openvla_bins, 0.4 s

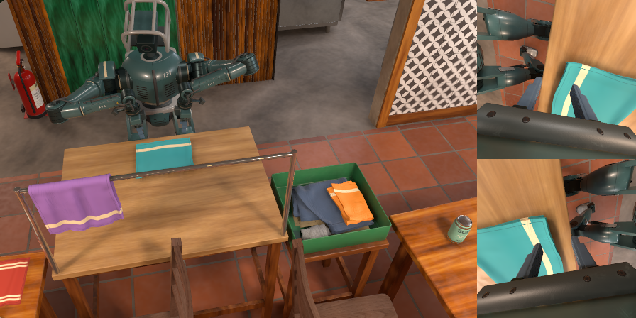R -455 -128 2093, 11 67 73, -21 -70 68, 51. L -264 -158 2124, -15 70 70, 20 72 -67, 52. Base. Camera 2242, 1 -72 -69

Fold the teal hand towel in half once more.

132 133 122 129 119 122 120 129 128 127 129 121 120 121 128 128 128
